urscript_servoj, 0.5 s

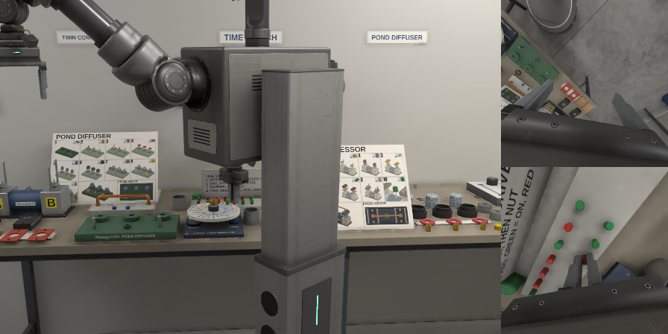R joints 84 31 -123 94 -54 -7 53, 497 -271 38, 0 0 -100, -99 -16 0, 11. L joints -14 136 19 107 -73 42 127, 417 477 480, 0 0 -100, 0 100 0, 110. Torso joints 827. Base. Camera -899 822 587, 74 -63 -23, -64 -77 0
servoj([1.4718, 0.5431, -2.1528, 1.6364, -0.9456, -0.1246, 0.9166]) # right
rq_move(230) # right
servoj([-0.2499, 2.3773, 0.3271, 1.8614, -1.2742, 0.7273, 2.2168]) # left
rq_move(0) # left
set_torso([0.827])
set_base([0.000, 0.000, 0.0000])

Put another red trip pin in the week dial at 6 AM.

servoj([1.5745, 0.5257, -2.1359, 1.9368, -1.0366, -0.1924, 1.0212]) # right
rq_move(255) # right
servoj([-0.2528, 2.3752, 0.3268, 1.8618, -1.2721, 0.7241, 2.2178]) # left
set_torso([0.829])
set_base([0.000, 0.000, -0.0004])
